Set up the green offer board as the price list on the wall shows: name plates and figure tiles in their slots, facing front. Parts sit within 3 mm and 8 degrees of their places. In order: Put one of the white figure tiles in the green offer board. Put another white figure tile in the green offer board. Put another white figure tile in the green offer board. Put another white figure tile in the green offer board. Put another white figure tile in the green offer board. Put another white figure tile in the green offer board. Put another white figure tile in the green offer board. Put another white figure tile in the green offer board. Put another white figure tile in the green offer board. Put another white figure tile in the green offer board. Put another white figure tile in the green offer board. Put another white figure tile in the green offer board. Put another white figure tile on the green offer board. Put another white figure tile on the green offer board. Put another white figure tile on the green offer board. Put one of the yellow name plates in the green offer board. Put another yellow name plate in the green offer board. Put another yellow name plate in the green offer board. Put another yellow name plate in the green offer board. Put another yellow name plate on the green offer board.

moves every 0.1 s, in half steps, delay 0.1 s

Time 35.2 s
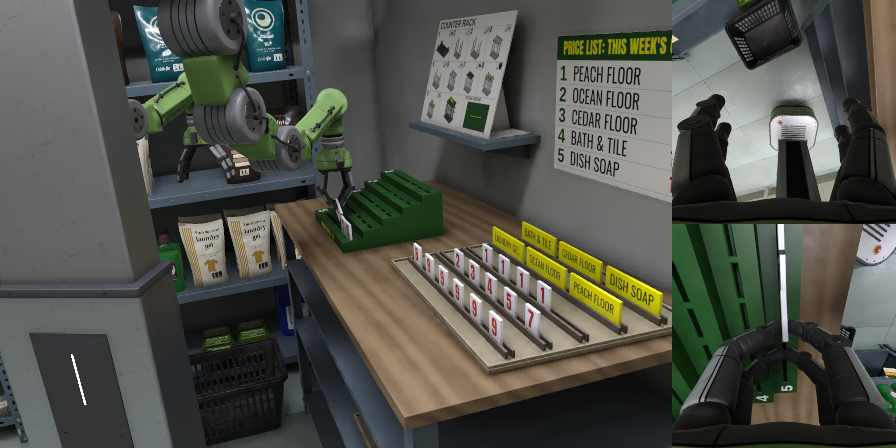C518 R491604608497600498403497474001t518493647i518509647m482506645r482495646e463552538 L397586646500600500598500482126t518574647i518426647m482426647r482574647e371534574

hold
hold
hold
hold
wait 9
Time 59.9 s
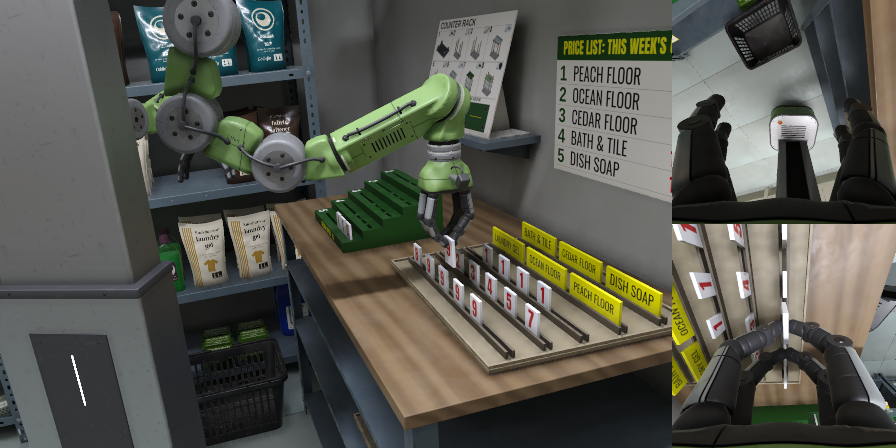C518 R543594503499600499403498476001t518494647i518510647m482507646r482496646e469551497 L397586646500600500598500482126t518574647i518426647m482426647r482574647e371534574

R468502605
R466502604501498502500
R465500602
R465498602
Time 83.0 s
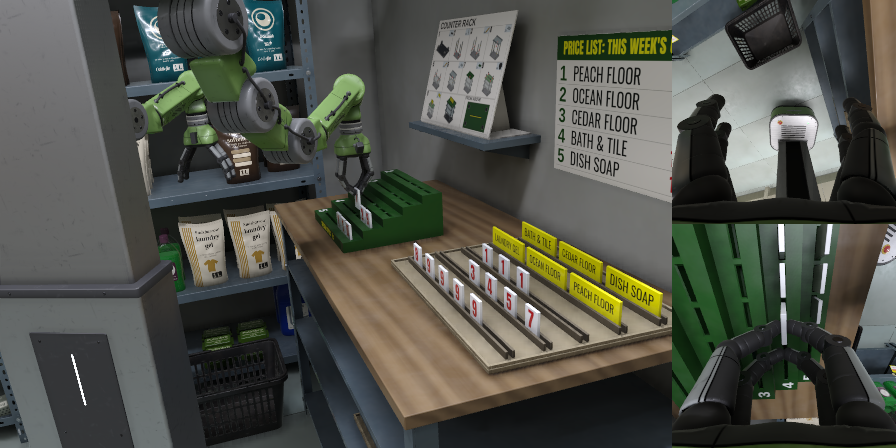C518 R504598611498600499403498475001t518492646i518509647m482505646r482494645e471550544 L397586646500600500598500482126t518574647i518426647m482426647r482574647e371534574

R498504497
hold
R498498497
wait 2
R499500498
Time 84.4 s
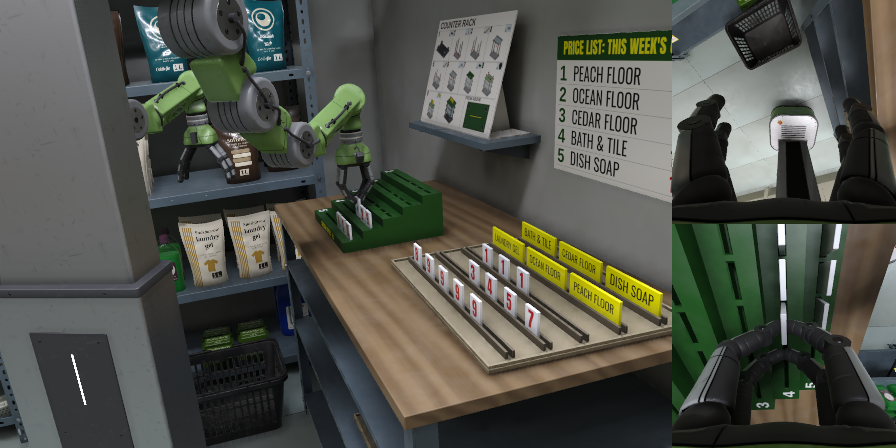C518 R504603612500600499403499475001t518492646i518509646m482505646r482494645e470552543 L397586646500600500598500482126t518574647i518426647m482426647r482574647e371534574

R498510497
R498514497
R500512500
R497506500
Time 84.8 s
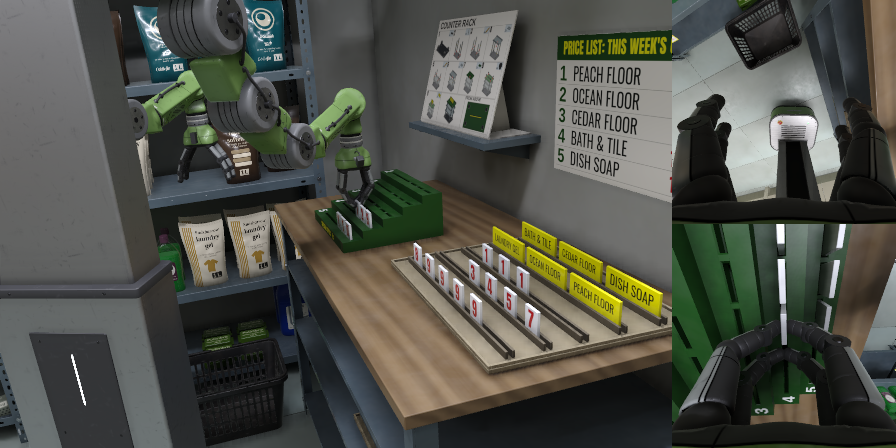C518 R504606611499600499403499475001t518492646i518509647m482505646r482494645e470552543 L397586646500600500598500482126t518574647i518426647m482426647r482574647e371534574

R498502497
hold
hold
hold
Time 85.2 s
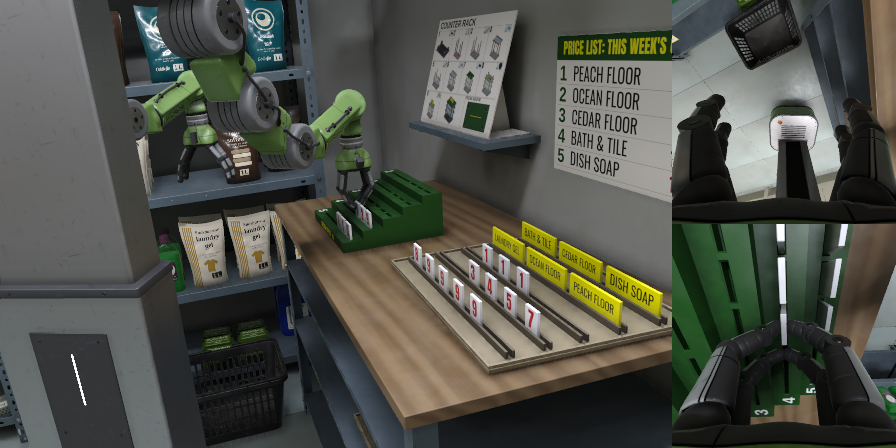C518 R504606611500600499403499475001t518492646i518509646m482505646r482494645e470553543 L397586646500600500598500482126t518574647i518426647m482426647r482574647e371534574

R499500498t500506497i500490496m500493496r500508496
Rt500501500i500498500m500499500r500501500
R498498497t500499500i500501500m500501500r500499500
Rt500499500i500502500m500501500r500498500
R498498497t500498500i500502500m500502500r500498500
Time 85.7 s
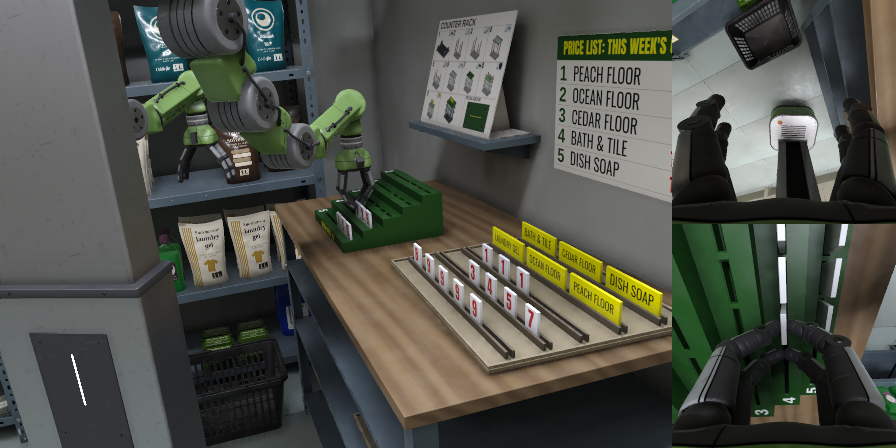C518 R504606611500600499403499475004t518490647i518510647m482507646r482492646e470553543 L397586646500600500598500482126t518574647i518426647m482426647r482574647e371534574

R499492498t500497500i500502500m500502500r500498500
R499470498t500493500i500506500m500508500r500494500
R500452490t500495500r500493501
R511456457i500504500m500507501
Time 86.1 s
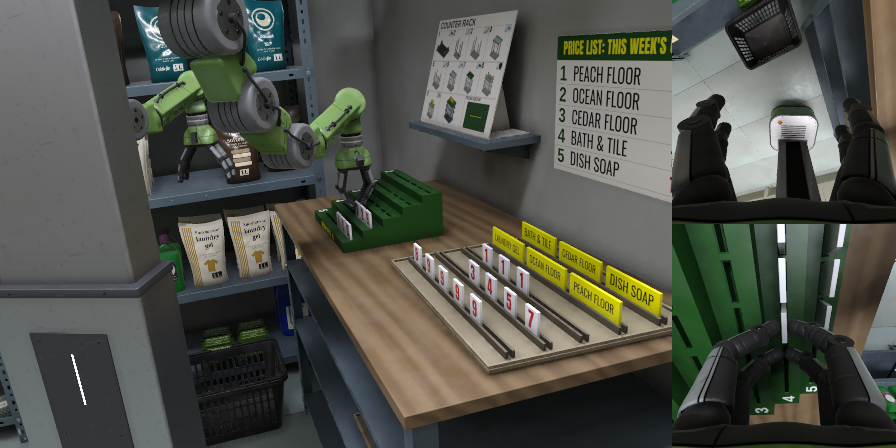C518 R504602611500600499403499475012t518486647i518514647m482511646r482489646e470552543 L397586646500600500598500482126t518574647i518426647m482426647r482574647e371534574

R522472422t500499500
R530488399r500498500
R533498389499502498500
R535504388m500501500
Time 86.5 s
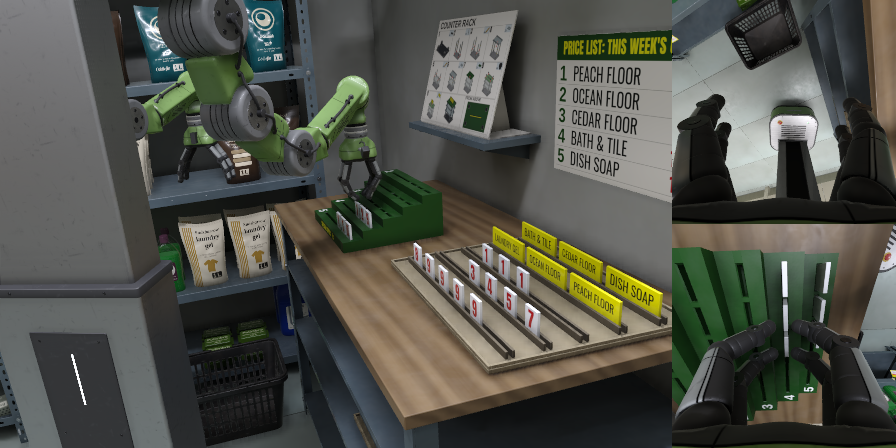C518 R509597595500600500403500475017t518484647i518516647m482516647r482484647e469557530 L397586646500600500598500482126t518574647i518426647m482426647r482574647e371534574

R535504388
R533504389
R533504389
R533504389
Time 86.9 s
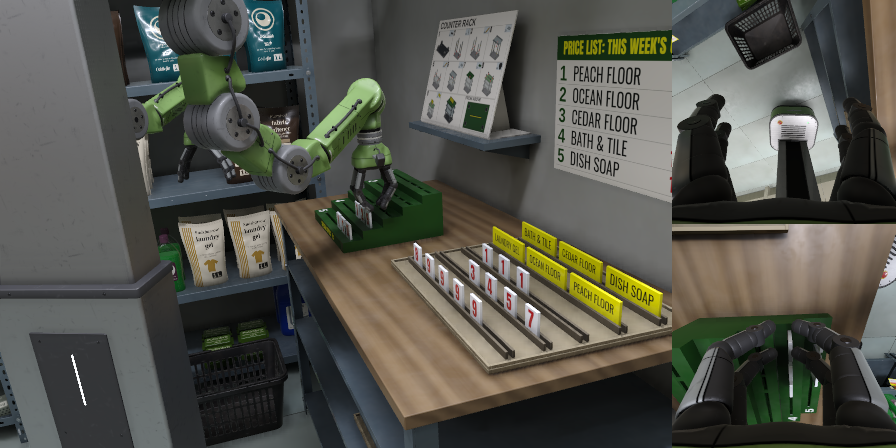C518 R517598572500600500403500476017t518484647i518516647m482516647r482484646e466560516 L397586646500600500598500482126t518574647i518426647m482426647r482574647e371534574

R533504389
R535504388
R533504389
R533504389500502500500
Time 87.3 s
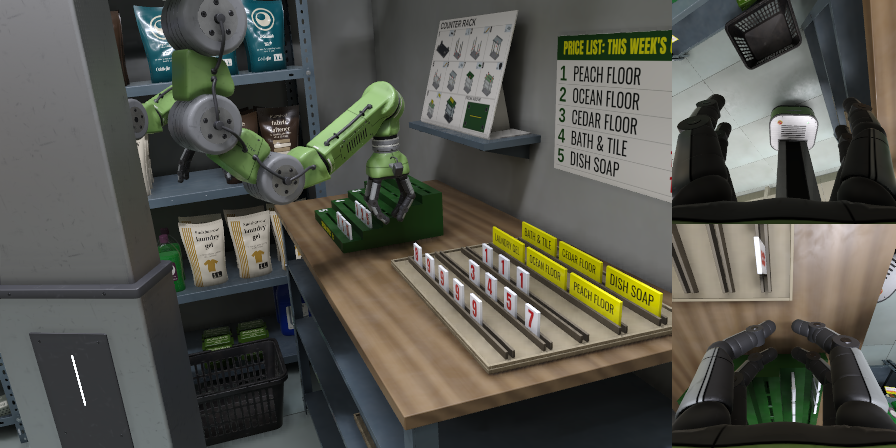C518 R524599548500600500403500476017t518484647i518516647m482516647r482484646e463561506 L397586646500600500598500482126t518574647i518426647m482426647r482574647e371534574

R533504389
R533504389
R534502391
R534502391
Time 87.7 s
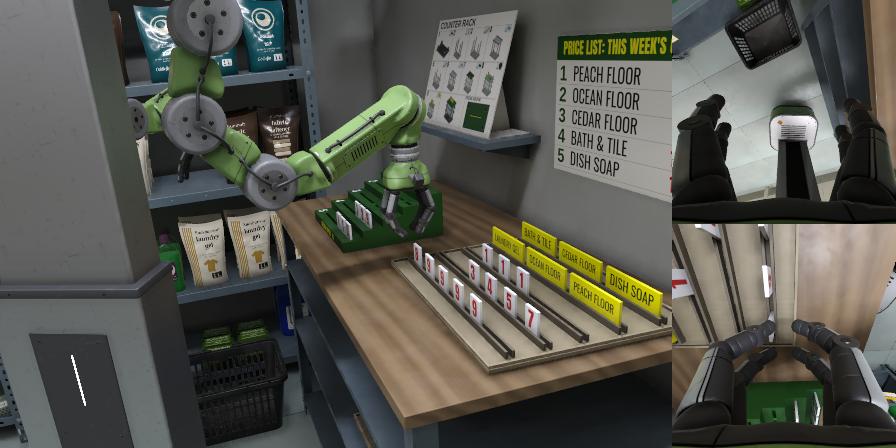C518 R532600525500600501403500477017t518484647i518516647m482516647r482484646e463561500 L397586646500600500598500482126t518574647i518426647m482426647r482574647e371534574

R533504389
R533502389
R532502390
R534502391
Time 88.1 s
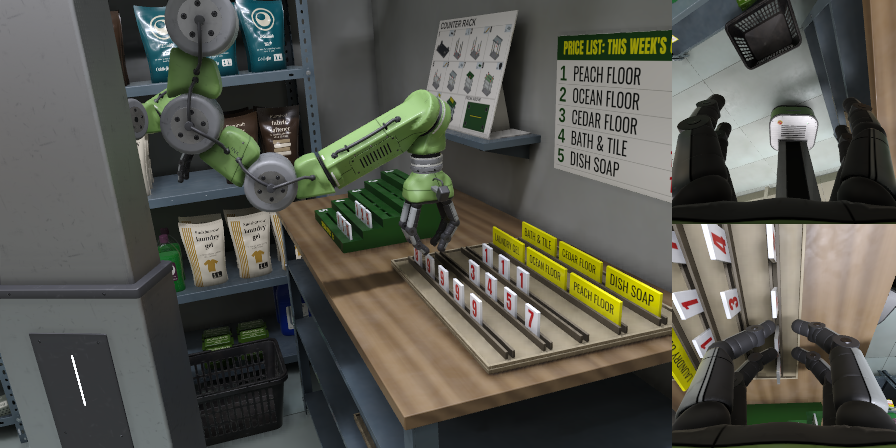C518 R540601502500600501403500477017t518484647i518516647m482516647r482484646e467560496 L397586646500600500598500482126t518574647i518426647m482426647r482574647e371534574

R534502391
R531502396499502498500
R528502403
R520506426
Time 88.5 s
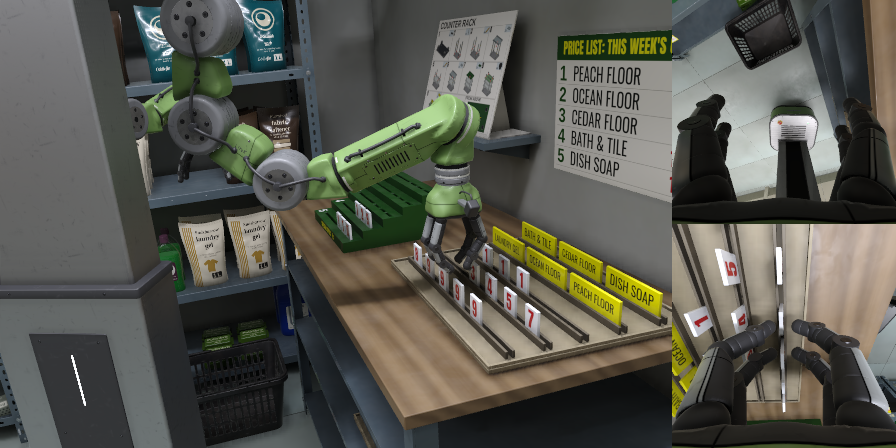C518 R547602479500600501403500477017t518484647i518516647m482516647r482484646e474558490 L397586646500600500598500482126t518574647i518426647m482426647r482574647e371534574

R514510451
R505508476
R500502493
R497500500
